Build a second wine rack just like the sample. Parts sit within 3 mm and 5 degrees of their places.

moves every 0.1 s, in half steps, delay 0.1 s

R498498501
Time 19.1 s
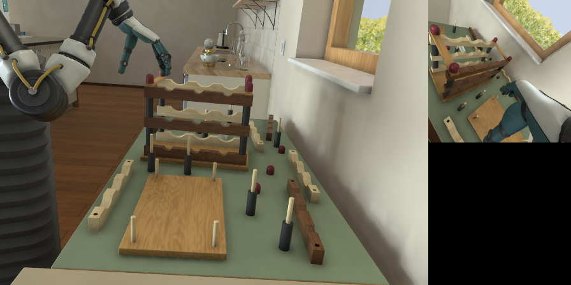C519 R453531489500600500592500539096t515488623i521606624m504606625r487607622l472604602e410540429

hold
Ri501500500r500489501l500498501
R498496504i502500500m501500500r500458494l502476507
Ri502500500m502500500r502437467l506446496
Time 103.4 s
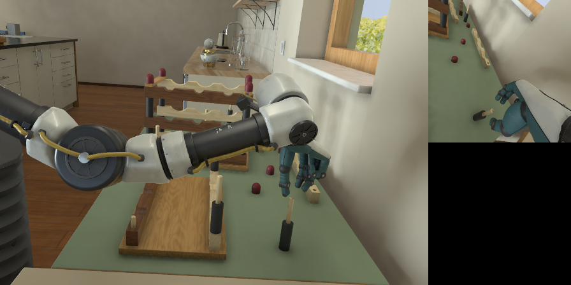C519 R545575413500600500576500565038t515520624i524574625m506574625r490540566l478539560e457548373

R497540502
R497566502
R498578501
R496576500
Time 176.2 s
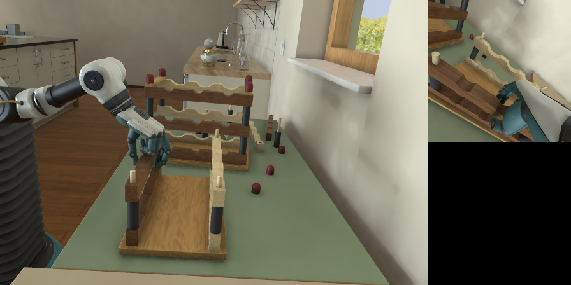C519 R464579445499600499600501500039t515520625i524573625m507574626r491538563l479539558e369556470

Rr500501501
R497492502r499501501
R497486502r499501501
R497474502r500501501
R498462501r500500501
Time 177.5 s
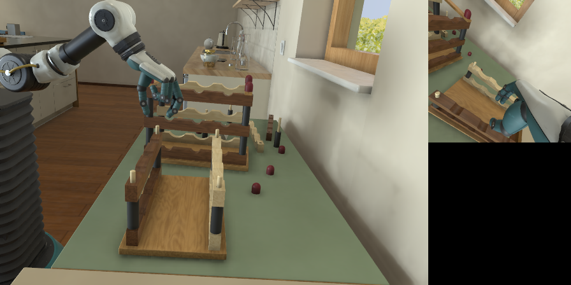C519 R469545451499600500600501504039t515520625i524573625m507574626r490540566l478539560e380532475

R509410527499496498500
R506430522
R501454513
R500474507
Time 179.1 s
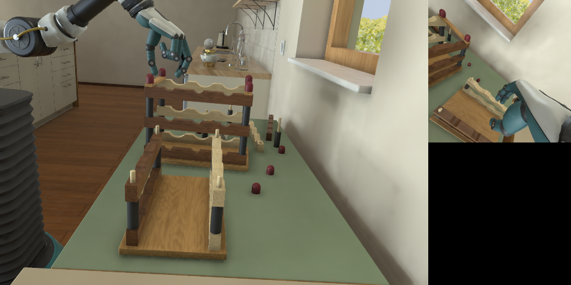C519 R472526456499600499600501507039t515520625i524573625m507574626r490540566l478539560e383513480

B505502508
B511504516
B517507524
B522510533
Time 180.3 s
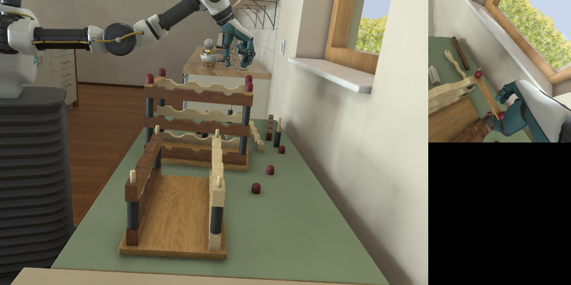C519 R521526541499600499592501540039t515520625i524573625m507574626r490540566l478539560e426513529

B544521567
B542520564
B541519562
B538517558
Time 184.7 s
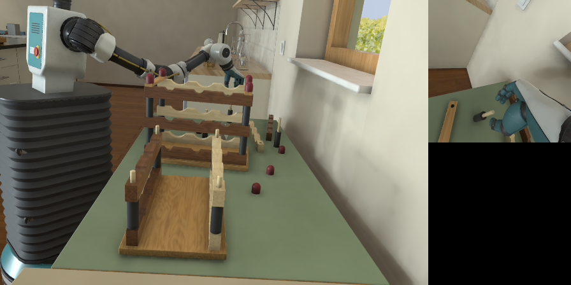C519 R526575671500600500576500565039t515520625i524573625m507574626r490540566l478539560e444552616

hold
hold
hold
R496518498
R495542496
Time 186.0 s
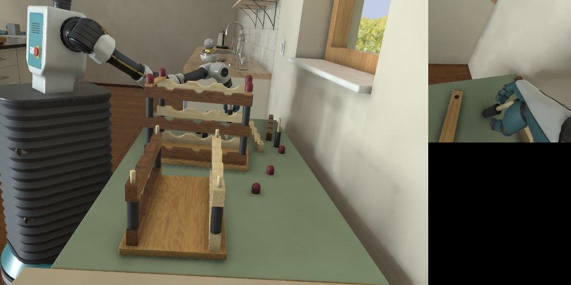C519 R526597671500600499576500565039t515520625i524573625m507574626r490540566l478539560e441560613

hold
hold
hold
Rt500506500i500495500m499494500
hold
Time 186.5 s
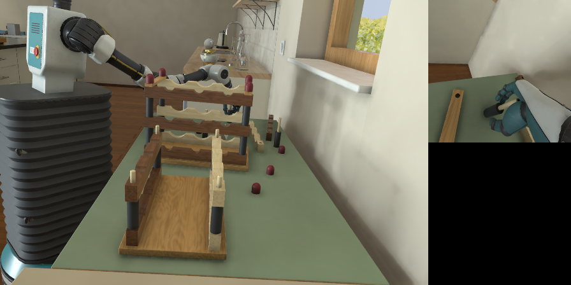C519 R526598671500600499576500565039t515520625i524573625m507574626r490540566l478539560e441560613

Rt500506500i500495500m500494500
Rt500505500i500495500m500494500
Rt500505500i500495500m500494500
Rt500505500i500495500m500494500
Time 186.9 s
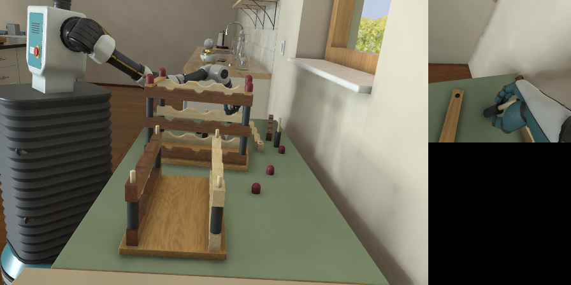C519 R526598671500600499576500565025t515527625i524567625m506566626r490540566l478539560e441560613

Rt500505500i500495500m500494500
Rt500503499i500499500m500498499
Rt501509497i499497499m500497498r500500499l501500499
Rt501516495i499494498m500494497r500500497l501500497
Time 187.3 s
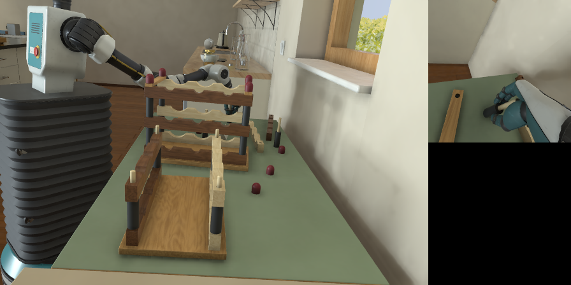C519 R526598671500600499576500565018t515529625i524563626m506561626r490540566l478539560e441560613

Rt501518494i499491497m500492496
Rr500500497l501500497
Rt502517495i498490497m499491496r500500497l501501497
Ri498491497
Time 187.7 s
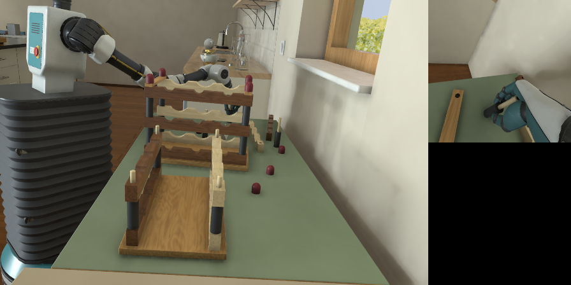C519 R526598671500600499576500565016t515531624i524563625m507562625r490540563l479539557e441560613

Rr500500497l500500498
Rl500500498
Rm500492497r500498498
hold
hold
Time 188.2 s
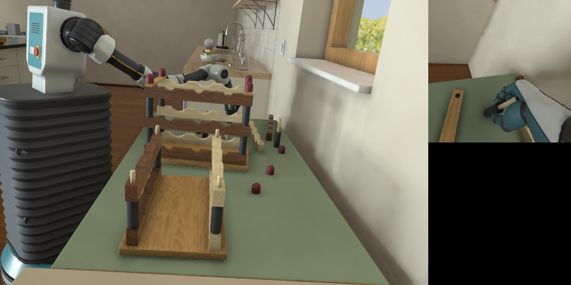C519 R526598671500600499576500565016t515531624i524563625m506561625r490539559l479540553e441560613

hold
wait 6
R497476499
R501452497
R515424486500496500500
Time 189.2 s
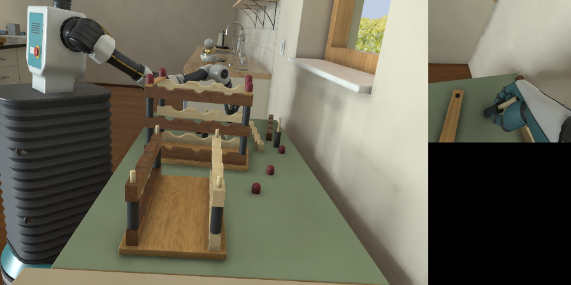C519 R526598671500600499576501565016t515531624i524563625m506561625r490538558l479540553e441560613

R531412474498492501500
R543404463498490501500
R544402457498490501500
R544402453499488503500
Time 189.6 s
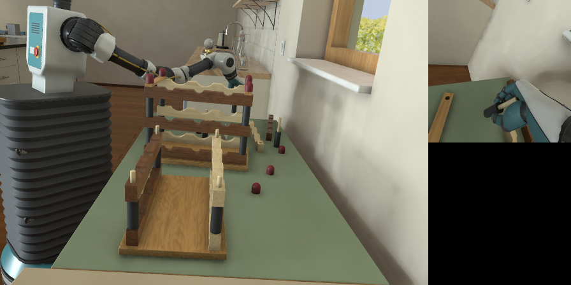C519 R531582667500600499574501568016t515531624i524563625m506561625r490538558l479540553e447552613

R540400450499488503500
R537402448498490501500
R534402447500490500500
R532404444500490500500
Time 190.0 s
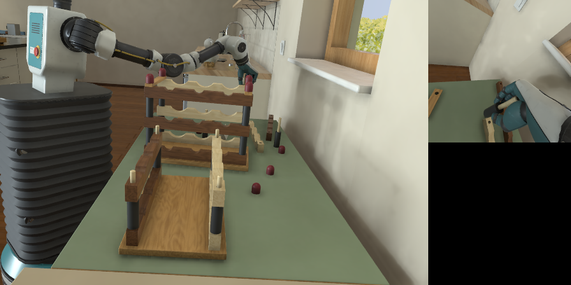C519 R540564657498600498568503573016t515531624i524563625m506561625r490538558l479540553e455537610

R528404441500490500500
R520412444500490500500
R514422450500492500500
R508438458500494500500
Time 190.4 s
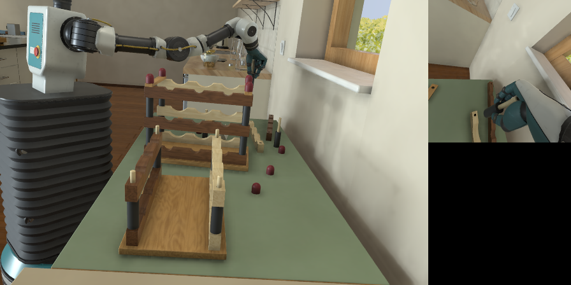C519 R546547647498600498563503577016t515531624i524563625m506561625r490538558l479540553e461520606

R502452468502496499500
R499474482
R498488492500498500500
hold
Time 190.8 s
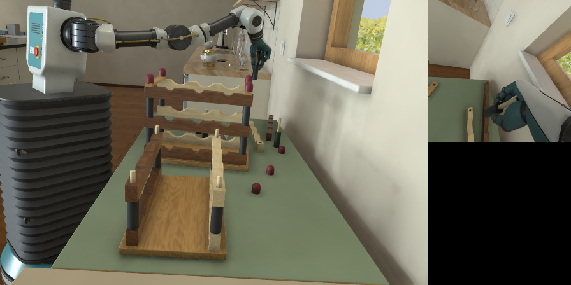C519 R549538640498600499561502579016t515531624i524563625m506561625r490538558l479540553e462511602

hold
hold
R492496498 B499499498
B498494491
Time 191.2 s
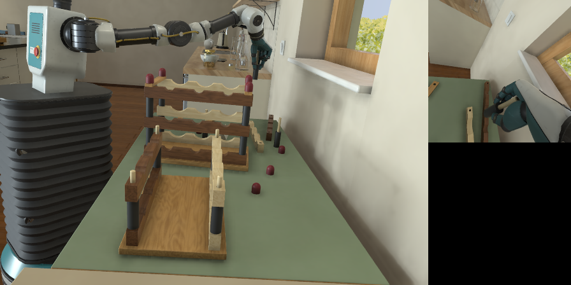C519 R549538640498600498560503580016t515531624i524563625m506561625r490538558l479540553e462507602

B495488480
R496496493 B491481469
B488476459
B486470450
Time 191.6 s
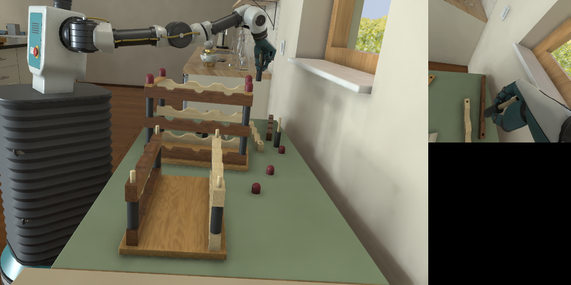C519 R553538625498600498564503576016t515531624i524563625m506561625r490538558l479540553e464508591

B484466442
B481463436
B479461431
B478458428
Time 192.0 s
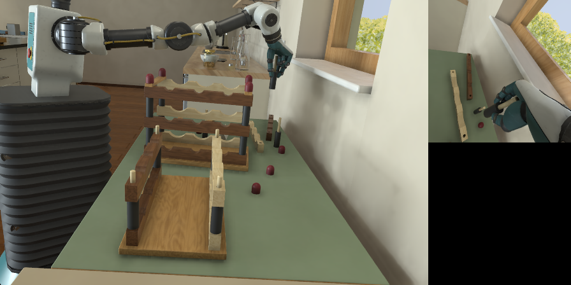C519 R560538575497600499576503565016t515531624i524563625m506561625r490538558l479540553e466508557

B478456425
B478456424
B478458426
B478458428
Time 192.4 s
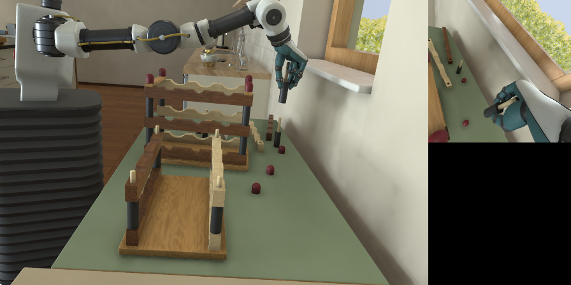C519 R555538509497600500588503547016t515531624i524563625m506561625r490538558l479540553e460508512

B480461432
B482465438
B484469445
B486472453
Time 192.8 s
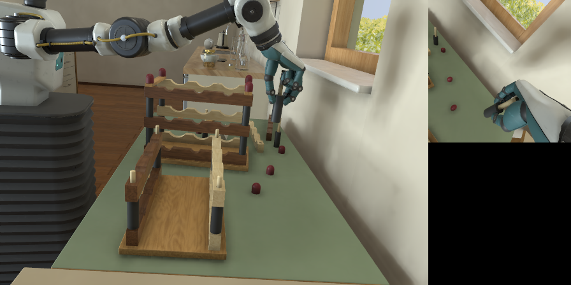C519 R538538450497600500596502528016t515531624i524563625m506561625r490538558l479540553e446508473

B490478463
B493484473
B496490483
hold
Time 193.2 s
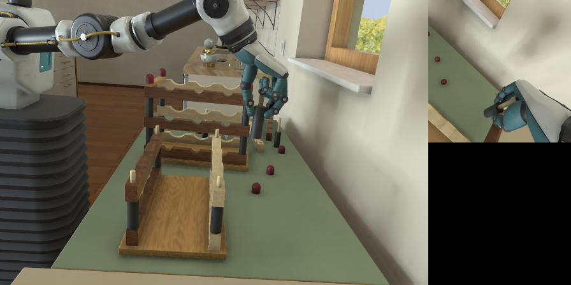C519 R523538419498600501599502516016t515531624i524563625m506561625r490538558l479540553e435508452

hold
hold
hold
hold
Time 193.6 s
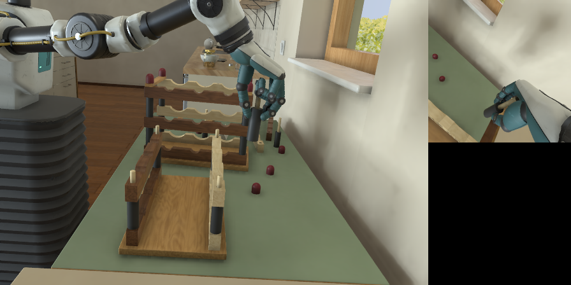C519 R522538417497600500599503515016t515531624i524563625m506561625r490538558l479540553e434508450

hold
hold
hold
R492498502
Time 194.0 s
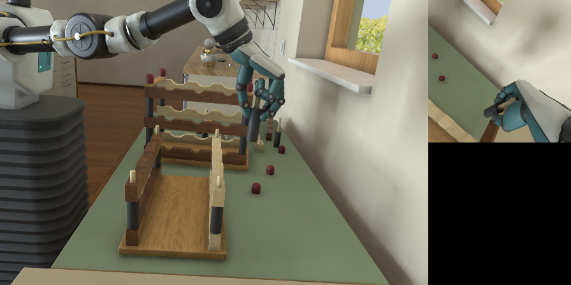C519 R522538416497600500599502515016t515531624i524563625m506561625r490538558l479540553e433508449

R482504492500496500500
R467512480500490500500
R447522466501482497500
R433528458501476497500
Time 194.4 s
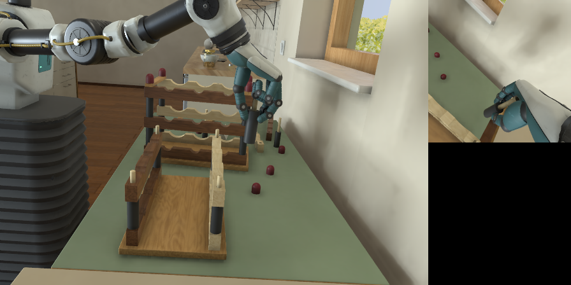C519 R520539414497600500598503518016t515531624i524563625m506561625r490538558l479540553e433513447

R433528461499476498500
R443520471499482498500
R463512485499488498500
R475506494
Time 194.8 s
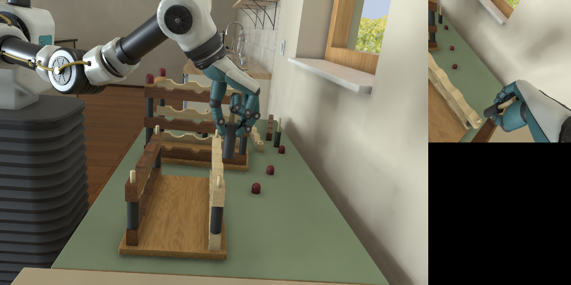C519 R509545406499600499595501532016t515531624i524563625m506561625r490538558l479540553e427528438

R488500500500496500500
hold
R497496502
hold
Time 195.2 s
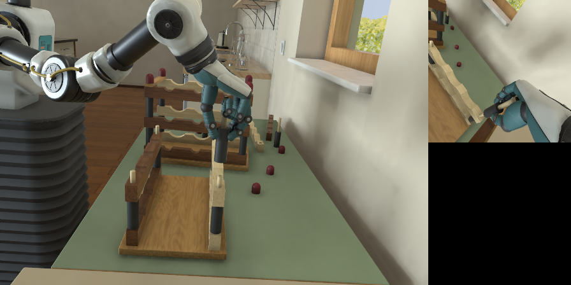C519 R506546405500600499594501535016t515531624i524563625m506561625r490538558l479540553e425530436

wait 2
R498508501503500498500
R499522498505500497500
R499530498506502499500
R497528499
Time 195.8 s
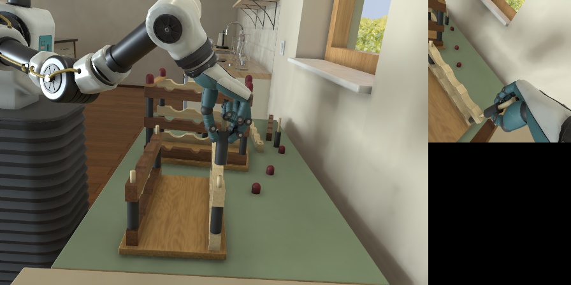C519 R506548405500600501594499535016t515531624i524563625m506561625r490538558l479540553e424531435

R497520502502500499500
R497514502
R497510502
R497512502
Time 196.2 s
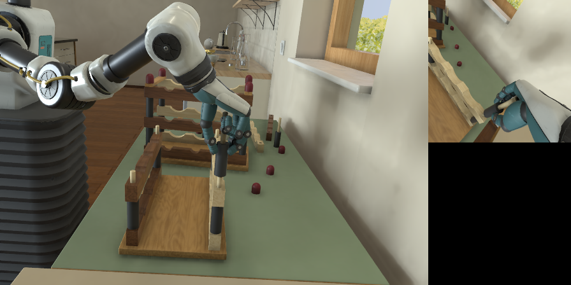C519 R506553405501600503594498535016t515531624i524563625m506561625r490538558l479540553e423534434

R498516504
R498518504
R498518504
R495516503
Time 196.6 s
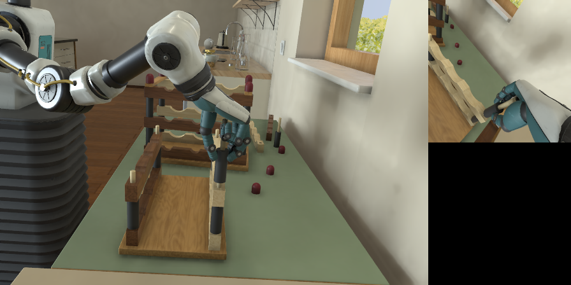C519 R506557404501600503594498535016t515531624i524563625m506561625r490538558l479540553e422536434

R497510502
R497504502
R498500504
hold
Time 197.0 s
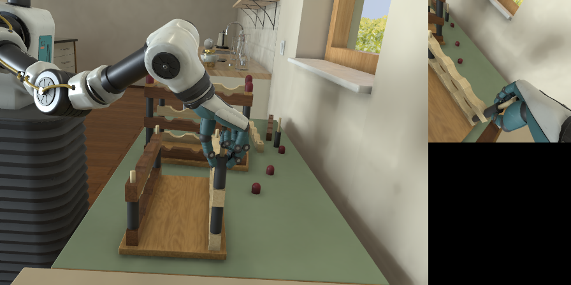C519 R506560404501600503594498535016t515531624i524563625m506561625r490538558l479540553e421538434

hold
R497500502
hold
Rt501509498i499495499m500496499
Rt500499500i500499500m500499500
Rt500498500i500502500m500502500
Rt500496500i500504500m500504500
Rt500491500i500511500m500512500r500500502l500500502
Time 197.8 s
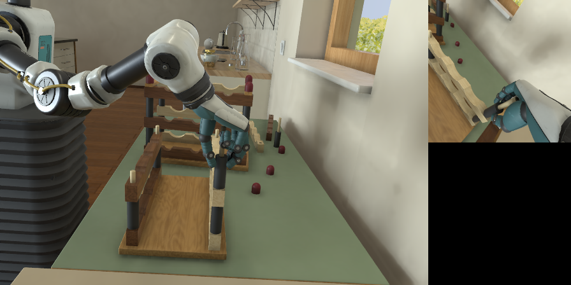C519 R506560405501600503594498535019t515529625i524564626m506561625r490538558l479540553e421538434

Rt500491500m500511500r500501505l500499502
Rt500494500i500505500l500499505
hold
Rr500500502
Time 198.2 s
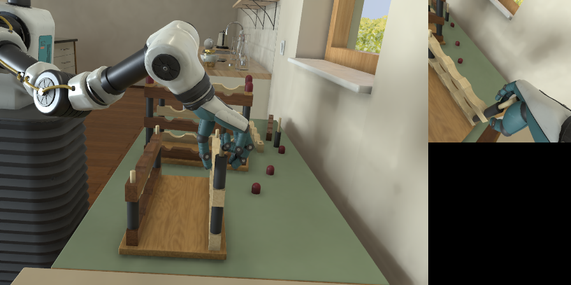C519 R506560405501600503594498535038t515520625i524574626m506573625r491539562l479539556e421538434

Rr500501501l500500502
Rr500501501
Rr500501501
R497492502r500501501
R497488502r499501501
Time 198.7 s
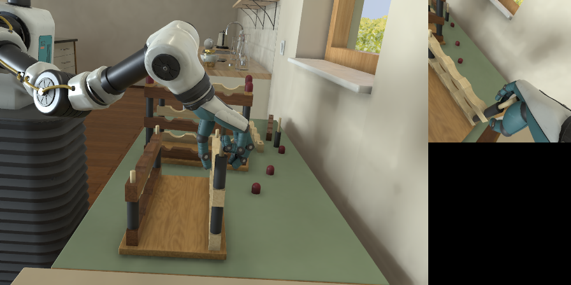C519 R506560405501600503594498535039t515520625i524574626m506574625r491540565l478539559e421538434

R497478502
R498468504r500500501
R498446504
R498422504
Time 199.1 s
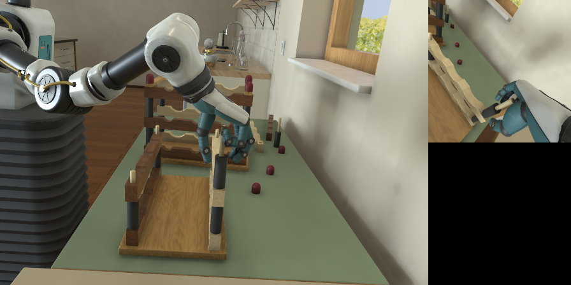C519 R506556404501600503594498535039t515520625i524574626m506574625r490540566l478539559e422537434

R498408513
R501410530500502500500
R506430553498504501500
R510448580498504501500
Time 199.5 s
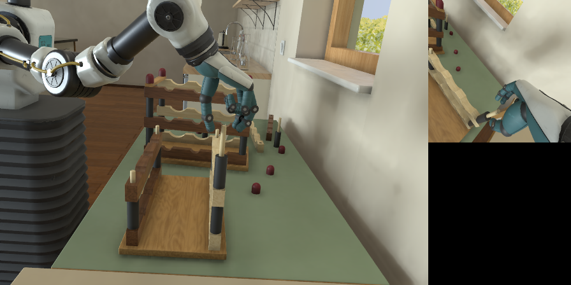C519 R507540407501600503594498534039t515520625i524574626m506574625r490540566l478539559e426528436

R512464598498506501500
R509472606498506501500
R506474601500506500500
R503478591500506500500
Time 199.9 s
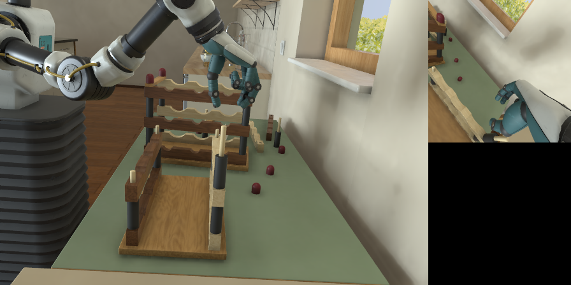C519 R509534426501600501595499530039t515520625i524574626m506574625r490540566l478539559e430531444

R499480577
R498486559500504500500
R497488539
R498492520
